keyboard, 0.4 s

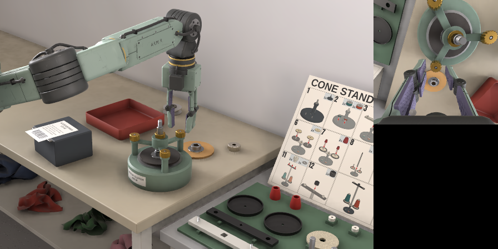R -1 639 1414, 0 100 0, -95 0 33, 37. Base. Camera 1571, 1 42 91, 100 -2 0

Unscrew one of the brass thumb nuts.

> f16 e1 x22
